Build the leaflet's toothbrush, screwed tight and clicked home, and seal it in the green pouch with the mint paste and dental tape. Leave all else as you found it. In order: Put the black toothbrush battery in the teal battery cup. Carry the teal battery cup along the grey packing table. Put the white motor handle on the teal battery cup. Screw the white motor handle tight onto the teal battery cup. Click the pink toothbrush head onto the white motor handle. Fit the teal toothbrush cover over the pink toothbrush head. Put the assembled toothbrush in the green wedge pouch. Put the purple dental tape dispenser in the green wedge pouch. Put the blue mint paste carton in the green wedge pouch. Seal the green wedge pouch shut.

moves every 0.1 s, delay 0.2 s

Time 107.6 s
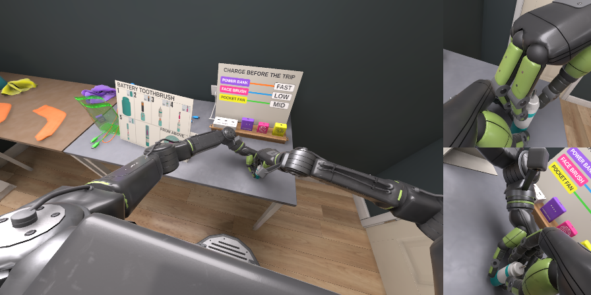C552 R542636328499600500472499596017t514531624i524563625m507564625r490543556l478542551e614579264 L543649328519564425403500475017t515472624i524440625m507438625r490457556l478458550e453597314

R499499500500533500500t502519493i499492497m500489495e477514516
R499499500500532499500t503522492i499490497m500488495
R500499499500526499500t503523492m500487495
R499499499500519500500
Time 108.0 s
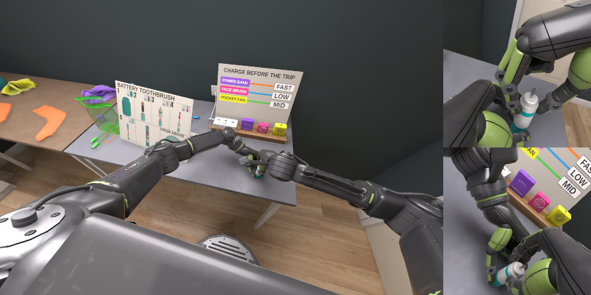C552 R542636328499600501522499597017t514531624i524563625m506564625r490543556l478542551e606587269 L543649328519564425403500475017t516472624i524440625m507438625r490457556l478458550e454597314

R500499499500511500500t502520493i498492497m499489495
R500499499t502515495i498494498m499491496
hold
hold
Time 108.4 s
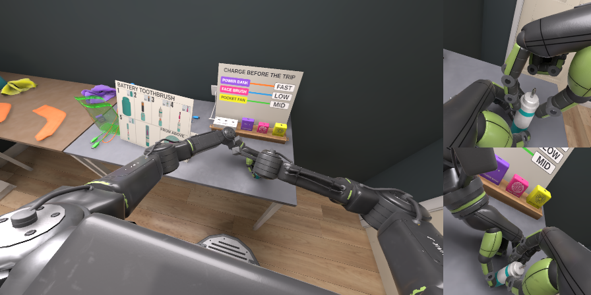C552 R542636328500600502550499586017t514531624i524562625m506564625r490543556l478542551e599591272 L543649327519564425403500475017t516472624i524440625m507438625r490457556l478458550e454597314

Rt501508498i500497499m500496498
Rt500501500i501500500m501500500
Rt500498500i500502500m500502500
Rt500496500i500504500m500504500
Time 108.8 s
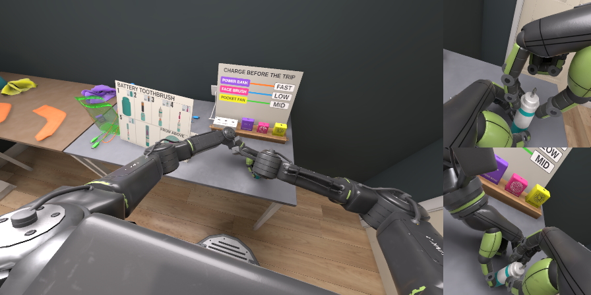C552 R542636328500600501551499586017t514531624i524563625m505564625r490543556l478542551e599591273 L543649327519564425403500475017t516472624i524440625m507438625r490457556l478458550e454597314

Rt500492500i500508500m500508500r500499502l500499501
R500499499500499500500t500492500i500508500m500506500r501496503l501498505
R500499499500491500500t500495500i500505500r500499505l500498503
R499499499500481500500r500499504l501498505
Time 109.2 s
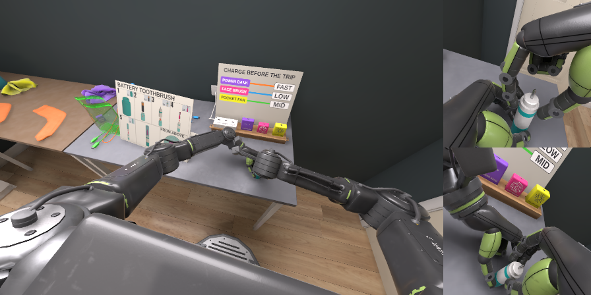C552 R542636328500600501551499586026t514526624i524567625m506569625r490543556l478542551e599591273 L543649327519564425403500475017t516472624i524440625m507439624r490457556l478458550e454597314

R499498499500472500500t501500500r500500506l500500503e522485490
R500498499500466500500r500499505
R500498498500463500500r500500504l500500502 Lt500482494i498509497m499509496
R500499498500463500500m501500500r500500502e522480487
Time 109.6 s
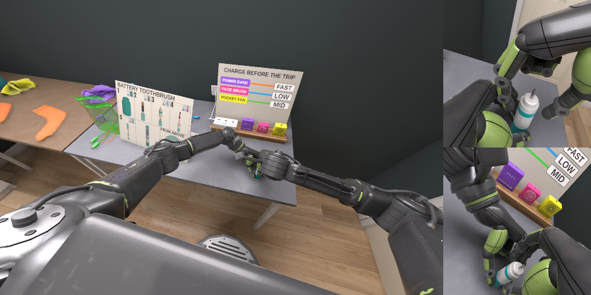C552 R542636328500600501527499596036t514521624i524572625m506572625r490541562l478539556e605587270 L543649327519564425403500475017t516472624i524440625m507439624r490457556l478458550e454597314

R500498499501463500500
R500499499501463500500l501500501
R499499498500462501500
R499499499500462501500e506472506
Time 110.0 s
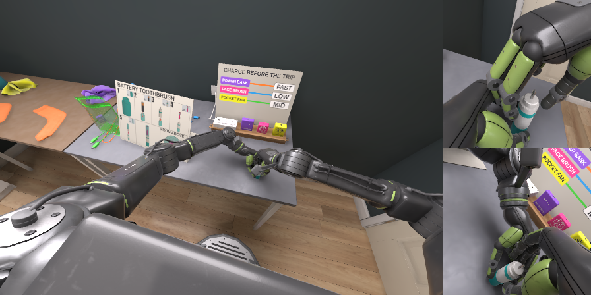C552 R542636328500600500471500596035t515521624i524572625m506572625r490540566l478539558e614579265 L543649328519564425403500475017t515472624i524441625m507439624r490457556l478458550e453597314

R500498500500465500500
R500498500500468500500
R499499500500469500500
R499499500501467500500
